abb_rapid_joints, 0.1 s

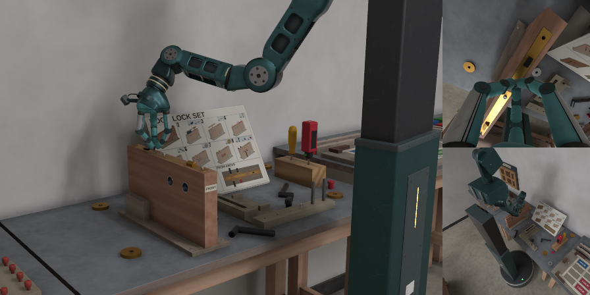R joints -22 25 80 33 -82 124, 496 236 237, 0 0 -100, -17 -99 0, 4, tips 0 -11 151, 9 5 152, -9 5 152. Torso joints 837. Base. Camera -689 1244 592, 66 -72 -23, -74 -68 0
MoveAbsJ [-22.5,24.8,79.6,33.2,-82.0,123.9], vmax, fine, tool0;
g_MoveTo 4.0;
Set_thumb [0.0,-11.1,151.3];
Set_index [8.5,4.9,151.7];
Set_middle [-8.6,5.0,151.6];
Set_torso [837.3];
Set_base [0.0,0.0,0.0];

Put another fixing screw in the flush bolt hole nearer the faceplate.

MoveAbsJ [-22.5,24.8,78.9,33.2,-81.4,123.5], vmax, fine, tool0;
g_MoveTo 0.0;
Set_thumb [0.0,-3.4,147.4];
Set_index [1.5,-1.6,146.4];
Set_middle [-1.6,-2.0,147.2];
